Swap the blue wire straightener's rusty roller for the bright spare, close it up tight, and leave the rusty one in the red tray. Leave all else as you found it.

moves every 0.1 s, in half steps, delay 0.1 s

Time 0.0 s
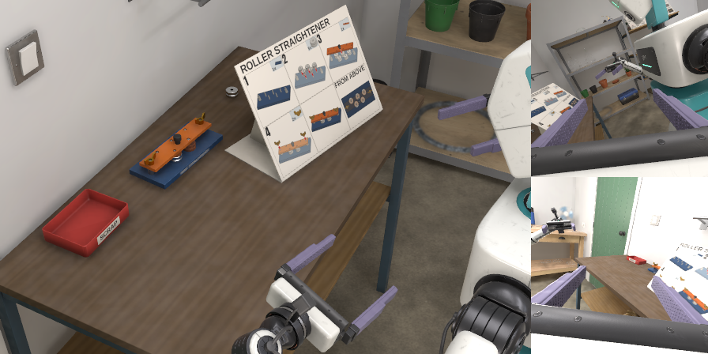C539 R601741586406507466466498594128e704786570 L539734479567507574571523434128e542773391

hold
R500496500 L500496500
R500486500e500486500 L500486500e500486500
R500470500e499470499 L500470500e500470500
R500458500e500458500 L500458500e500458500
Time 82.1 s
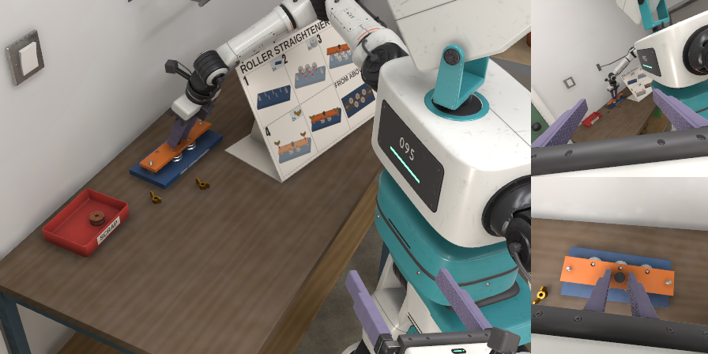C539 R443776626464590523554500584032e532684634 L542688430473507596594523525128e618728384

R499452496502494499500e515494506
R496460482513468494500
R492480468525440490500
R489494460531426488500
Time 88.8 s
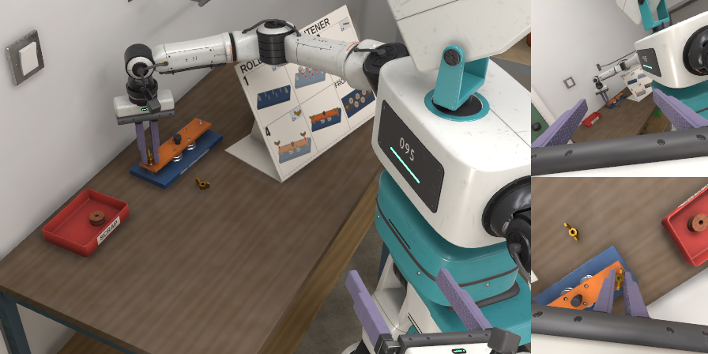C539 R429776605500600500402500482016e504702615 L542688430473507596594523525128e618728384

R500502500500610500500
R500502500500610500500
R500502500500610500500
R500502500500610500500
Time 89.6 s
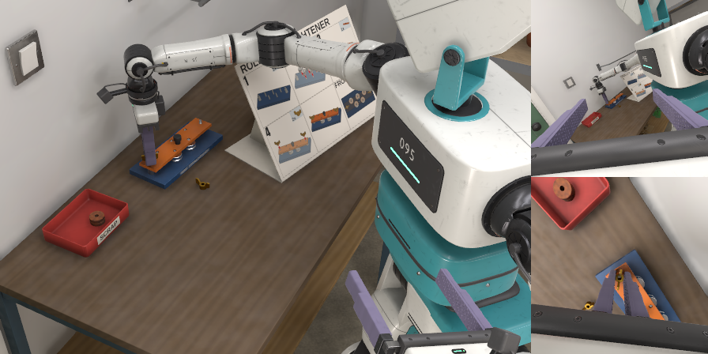C539 R429776605500600500478500597016e504703615 L542688430473507596594523525128e618728384

hold
hold
R500498500
hold
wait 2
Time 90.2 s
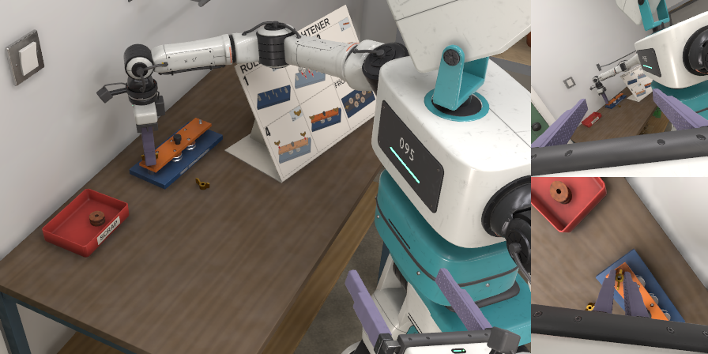C539 R429776605500600500478500598016e504703614 L542688430473507596594523525128e618728384

R500500500
hold
hold
hold
R500500500500500500530
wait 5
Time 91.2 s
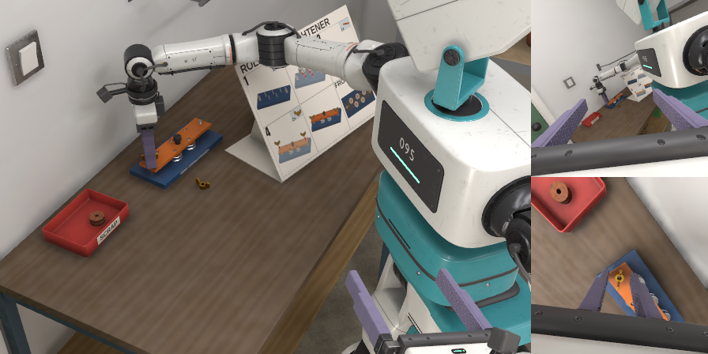C539 R429776605500600500478500598046e503703614 L542688430473507596594523525128e618728384

hold
R500492500
R500482500
R508480494
R520490487
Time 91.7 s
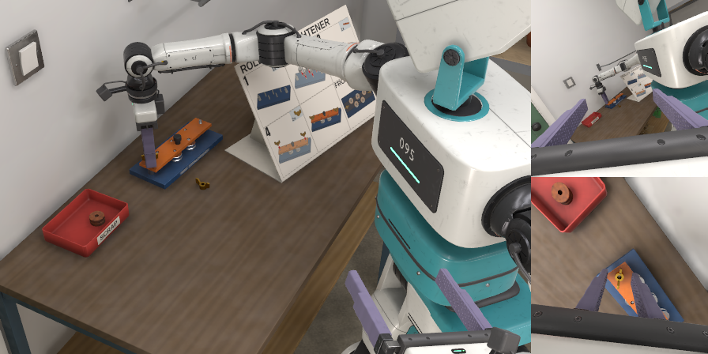C539 R429774605500600500478500598046e504703615 L542688430473507596594523525128e618728384

R537500479500494500500
R550502470500484500500
R541500462499476498500
R514500456499474498500
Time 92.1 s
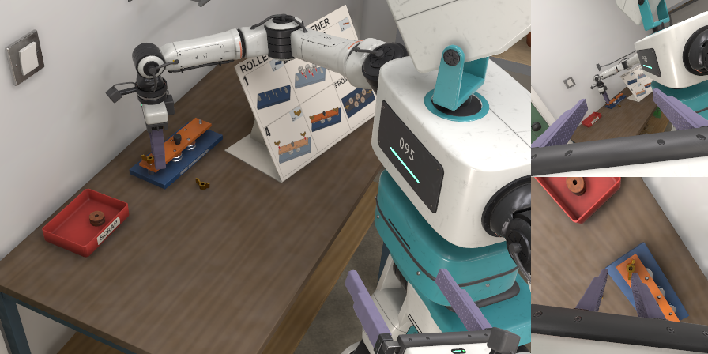C539 R436773601499600501473499596047e509701620 L542688430473507596594523525128e618728384

R483500462499474498500
R457500478499474498500
R446500497499476498500
R442500513498476501500
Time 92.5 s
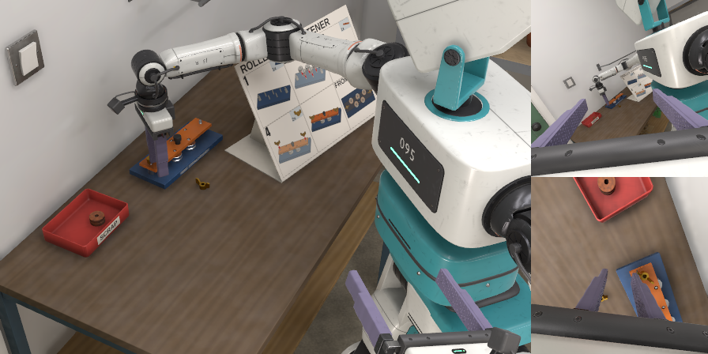C539 R434773594500600501455499589046e506703617 L542688430473507596594523525128e618728384

R459500532498474501500
R489500547501474502500
R522502547501476502500
R548502541501476502500
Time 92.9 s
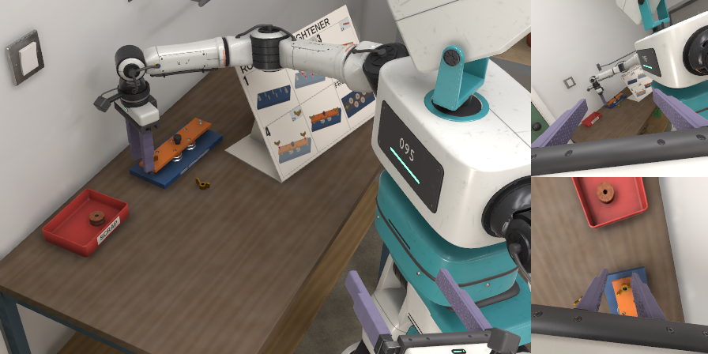C539 R426773599500600500439500579046e500703611 L542688429473507596594523525128e618728384

R563500524500476500500
R570500511502476499500
R554500488500476497500
R530502464499476498500
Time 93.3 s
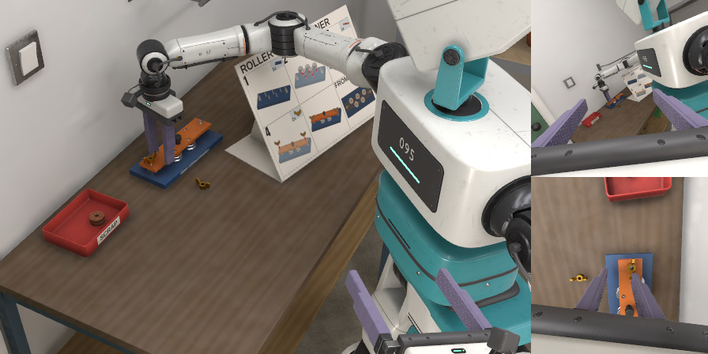C539 R438773605499600501425499566047e511699622 L542688430473507596594523525128e618728384

R495502455499474498500
R469502461499474498500
R452502472499476498500
R443500486500476500500
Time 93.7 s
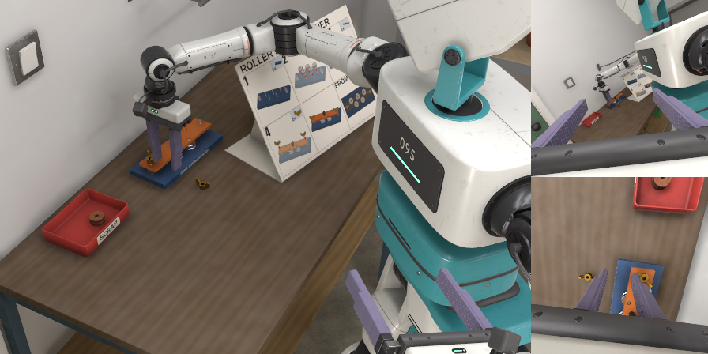C539 R439773598500600500414500551046e510701621 L542688430473507596594523525128e618728384

R452498513500474500500
R470498539498474501500
R502502554501476502500
R526500559501476502500
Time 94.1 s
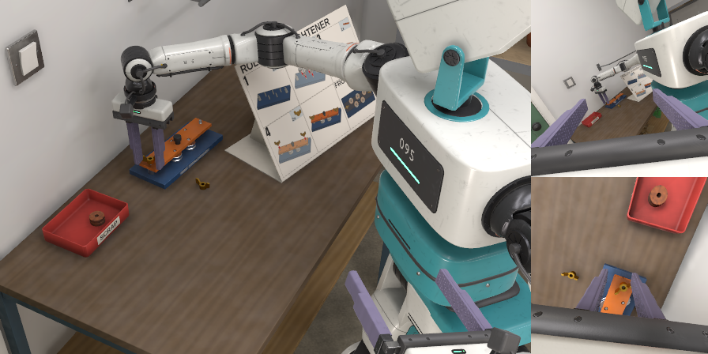C539 R430773599501600499406501533046e503703614 L542688429473507596594523525128e618728384

R545500551500476500500
R555502538500476500500
R551502510500476500500
R539502479500476497500
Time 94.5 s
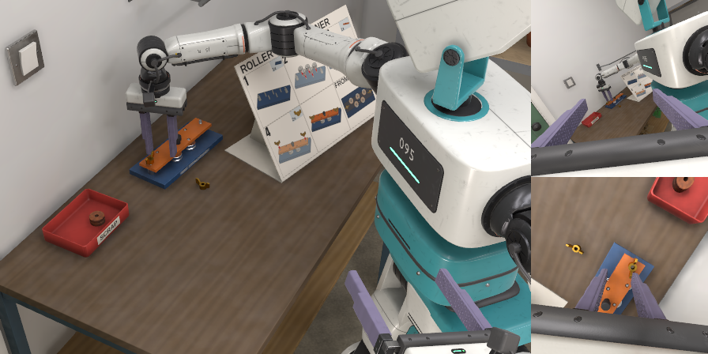C539 R437773610499600500401499515047e512699622 L542688430473507596594523525128e618728384

R512500457502476499500
R486500447500474500500
R467500449499474498500
R454500465499474498500
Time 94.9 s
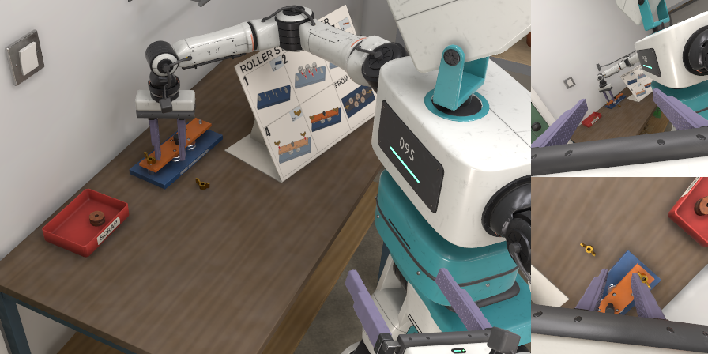C539 R441773603499600501400499497046e513699623 L542688430473507596594523525128e618728384

R452500494500476500500
R457500524498476501500
R477500551500476500500
R497500567501474502500
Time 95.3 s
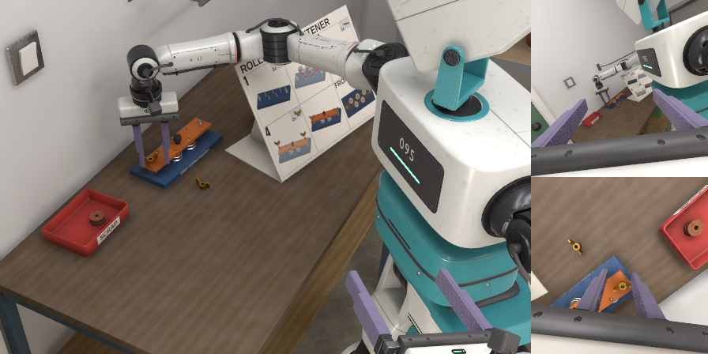C539 R432773601501600500402501478046e505703616 L542688429473507596594523525128e618728384

R517502566501476502500
R532502554500476500500
R538500526501476502500
R542500495502476499500
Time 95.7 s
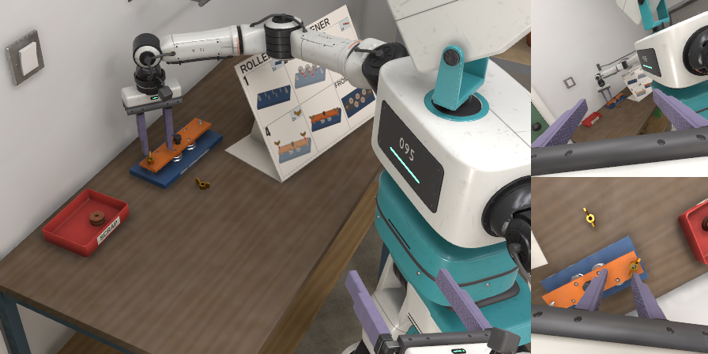C539 R434773614500600500408500460047e509701620 L542688429473507596594523525128e618728384

R530500464500476500500
R512502444499474498500
R492502442499474498500
R474500451500474500500
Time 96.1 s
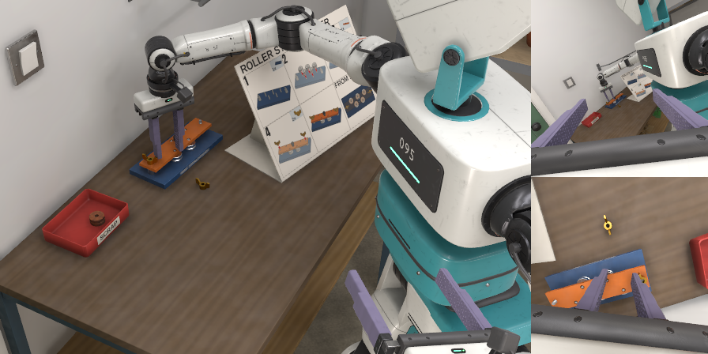C539 R440774609499600500417500444046e513699624 L542688430473507596594523525128e618728384

R460500475501474502500
R448500505500476503500
R454500539500476503500
R466500560501476504500
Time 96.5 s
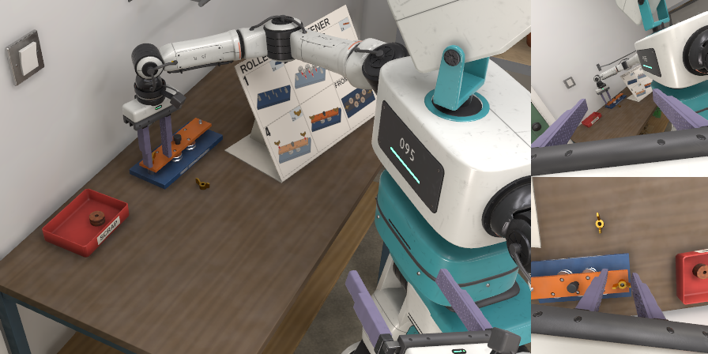C539 R432774604499600501430500429046e506702618 L542688429473507596594523525128e618728384

R485500565502476503500
R508500558502476503500
R525500539502476503500
R541500511504476502500
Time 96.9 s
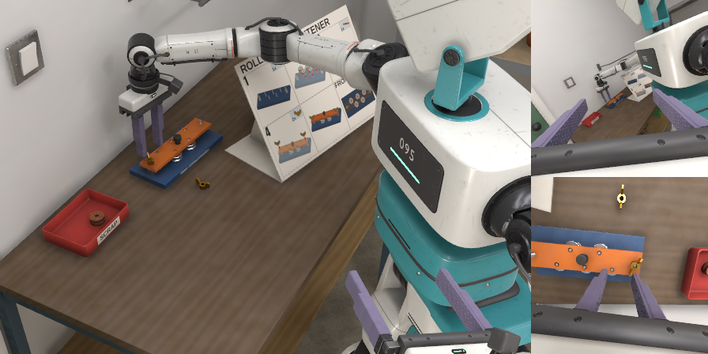C539 R429774615497600501444499417047e506702617 L542688429473507596594523525128e618728384

R543500476504474502500
R538502455503474500500
R521502445501476502500
R495500448501476502500
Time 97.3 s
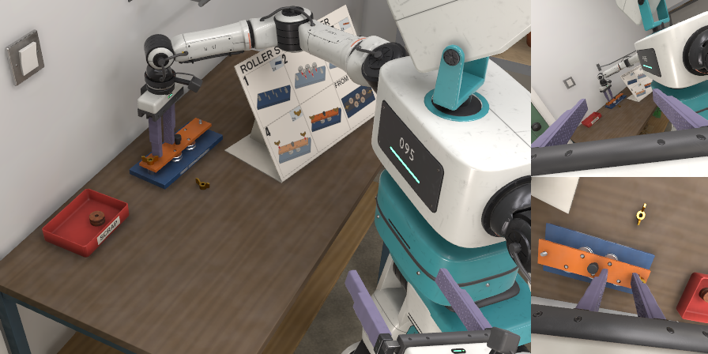C539 R437774613495600503461501408046e514698624 L542688430473507596594523525128e618728384

R470500462500474500500
R446498484500474500500
R439500513501476502500
R437500537502476503496
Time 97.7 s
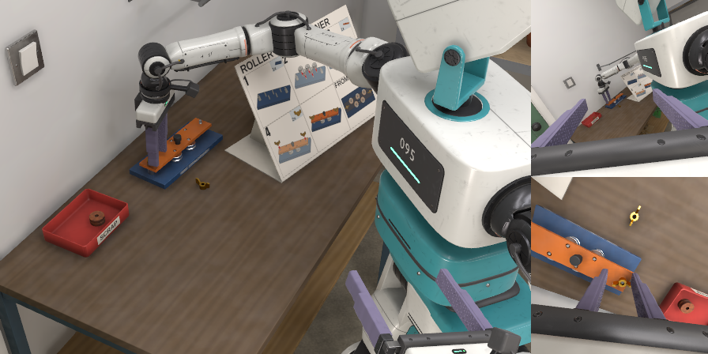C539 R432774606494600503479502402046e509701620 L542688429473507596594523525128e618728384

R473500521500482497500
R521502475496492488500
R536502461496498488500
R521500481498500491500
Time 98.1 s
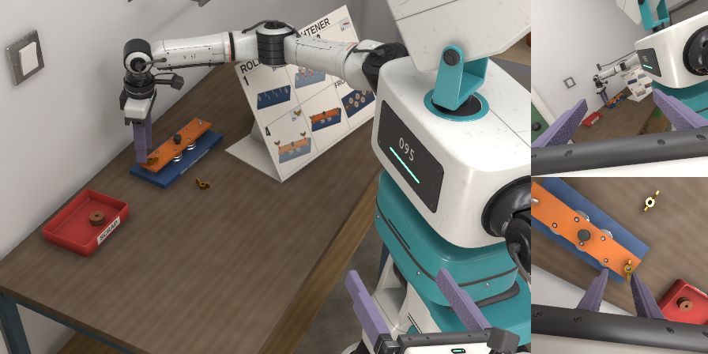C539 R426774607497600501492501400042e503703615 L542688430473507596594523525128e618728384

R506500495
hold
hold
R500500500
hold
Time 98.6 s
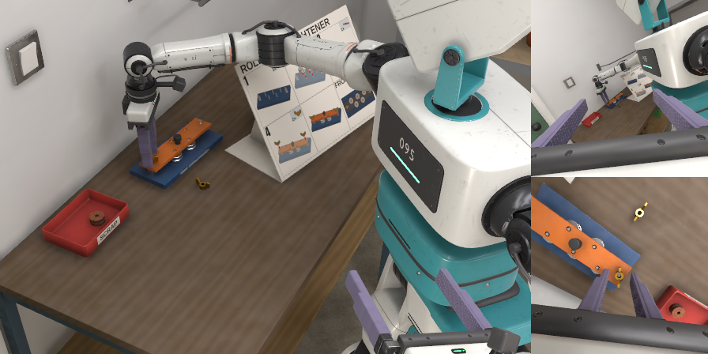C539 R429774605500600500492500400042e503703614 L542688430473507596594523525128e618728384

hold
R500502500500500500486
R500510500
R500518500
R499514498
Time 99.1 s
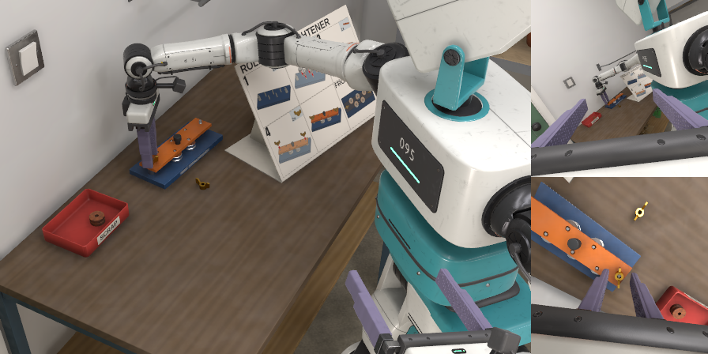C539 R429776605500600500492500400036e503703614 L542688430473507596594523525128e618728384

R499506498
R500502500
R500502500500500500472
R500500500
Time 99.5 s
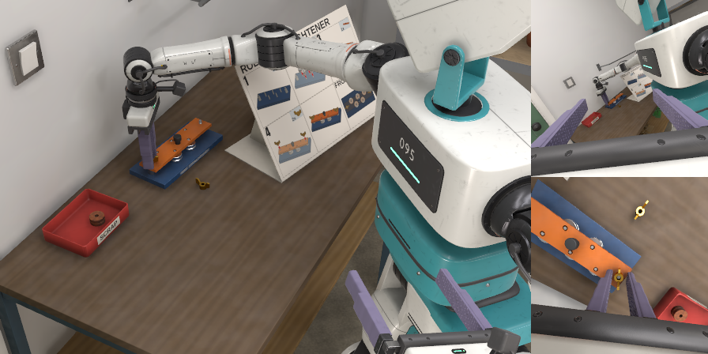C539 R429777605500600500492500400018e503704614 L542688430473507596594523525128e618728384

hold
hold
R500500497498506501500
R500500497498532501500
R500500497500562500500
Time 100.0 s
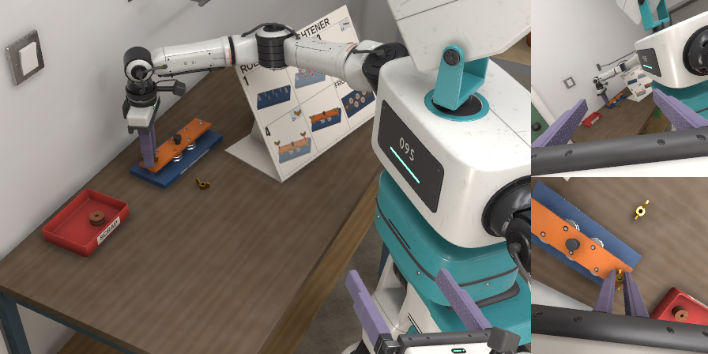C539 R429777605500600500490500401016e503704614 L542688430473507596594523525128e618728384

R500500497500576500500
R500500497500578500500
R500500497500578500500
R500500497500578500500
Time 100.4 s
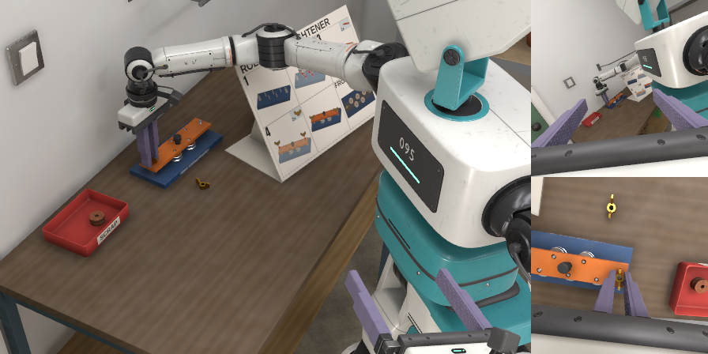C539 R429777605500600500442500418016e503704614 L542688430473507596594523525128e618728384

R500500497500574500500
R500500497498570501500
R499500498498566501500
R497500500500566500500
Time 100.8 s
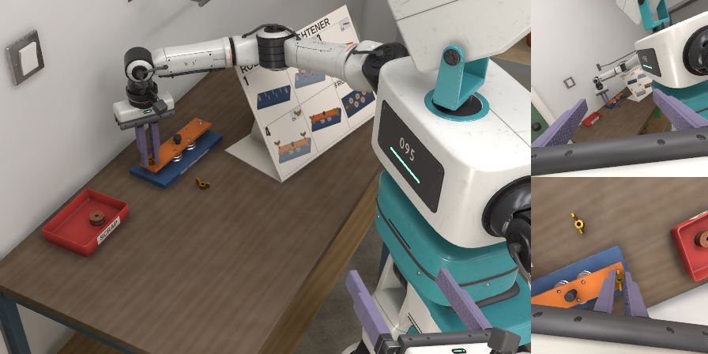C539 R429777605500600500408500461016e504705614 L542688430473507596594523525128e618728384

R498500501500568500500
R498500501500566500500e501494502
R500500500500566500500
R500500500500568500500
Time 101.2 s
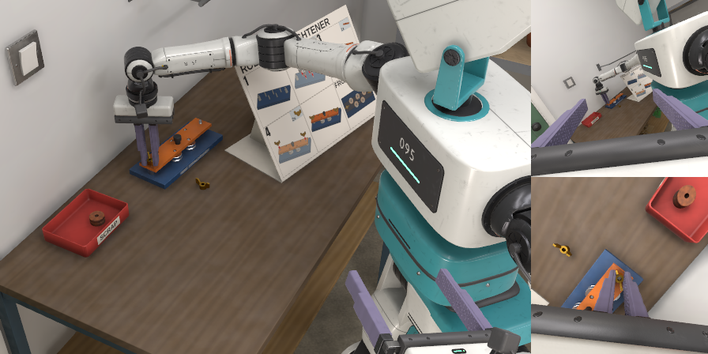C539 R429777605500600500400500509015e503704614 L542688430473507596594523525128e618728384

R500500500500570500500
R500500500500566500500
R500500500500544500500
hold
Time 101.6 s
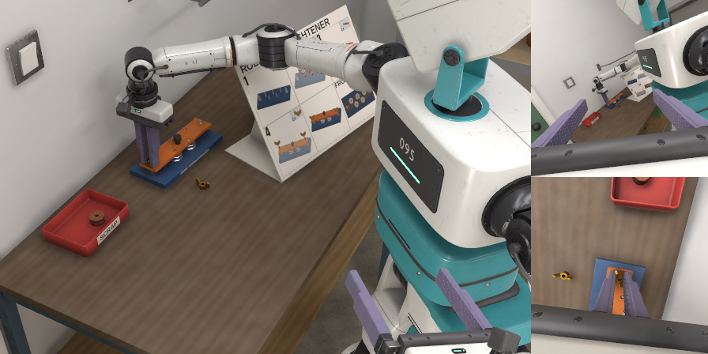C539 R429777605500600500416500554016e504704614 L542688430473507596594523525128e618728384

R500500500500494500500
hold
hold
hold
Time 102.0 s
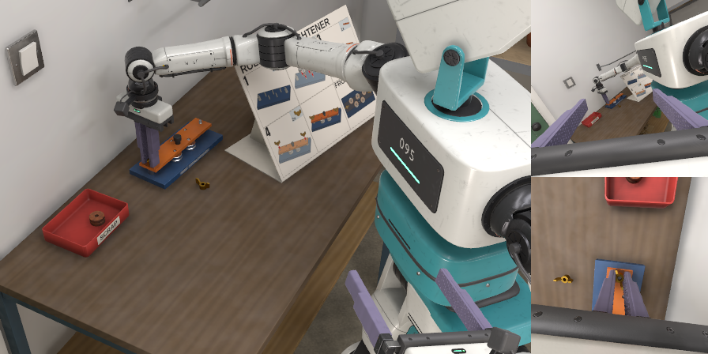C539 R429777605499600500416499555015e504704614 L542688430473507596594523525128e618728384

hold
R500500500500502500517
hold
R500498500
hold
R500496500501500504500
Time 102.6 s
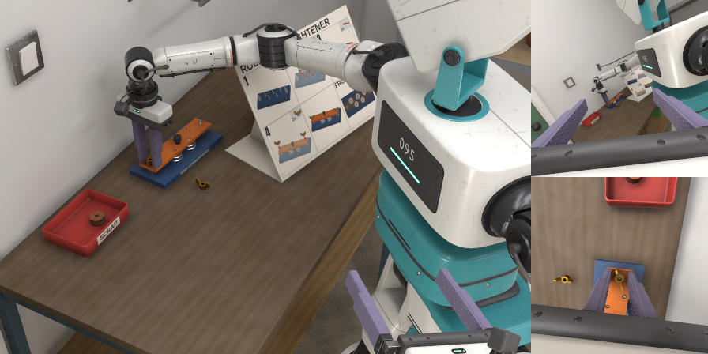C539 R429777605499600500417499555032e504704614 L542688430473507596594523525128e618728384

R500486500504500512500
R500476500508500519500
R498464501510500528500
R506460501508508532500
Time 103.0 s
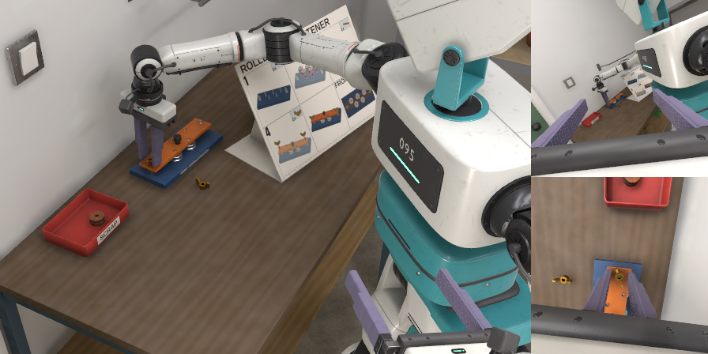C539 R429773605488599505418488555032e511701622 L542688430473507596594523525128e618728384

R519462495502524529500
R533470490493544523500
R547478486484566518500
R560484483476580514503
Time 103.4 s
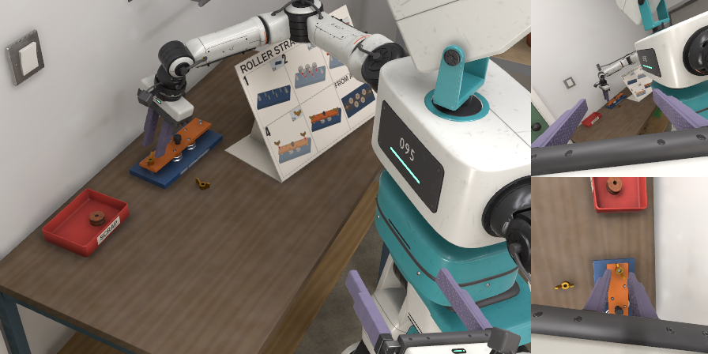C539 R433766604471595510433472569032e520694629 L542688430473507596594523525128e618728384

R563486483472584512500
R562486482472584512504
R562486482472584512500
R560486483472582512500
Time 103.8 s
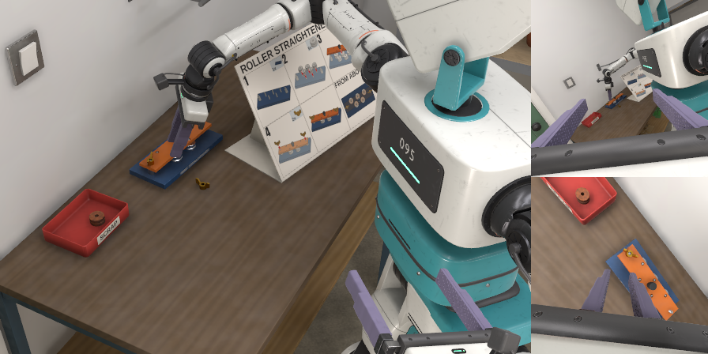C539 R446763600467594511488484598036e530685633 L542688430473507596594523525128e618728384

R556488487475574510500
R545490490479562506500
R532492492484546505500
R519496495491528505500
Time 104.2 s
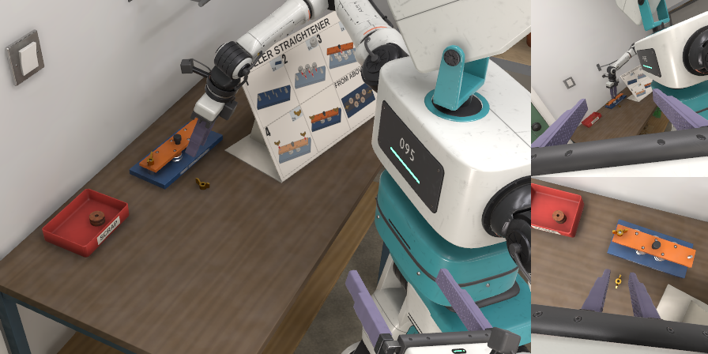C539 R458760597465593513542503591036e537678635 L542688430473507596594523525128e618728384

R509498498496512501500
hold
hold
R499500498500500500500
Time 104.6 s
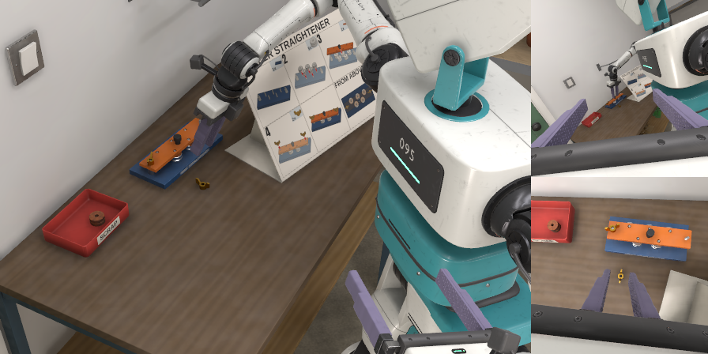C539 R461759596465593513553508584036e539677635 L542688430473507596594523525128e618728384

hold
hold
R500502500e500508500 L500502500
R500514500e501520502 L500514500e500514500
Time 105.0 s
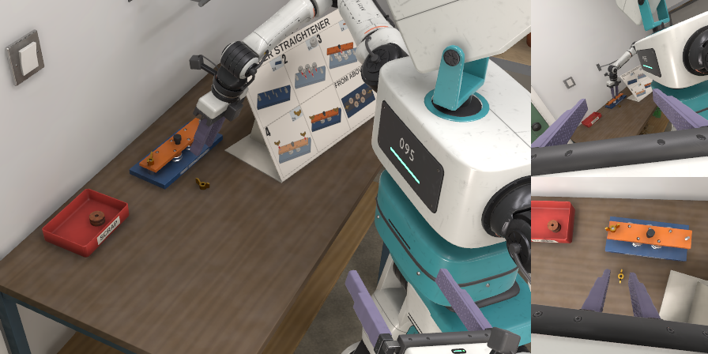C539 R460759596465593513553508584036e538677635 L542688430473507596594523525128e618728384

R500532500e501534502 L500530500e500530500
R500544500e500542500 L500544500e501544502
R500552500e497546500 L500552500e501548504
R500548500e497542500 L500548500e501544504
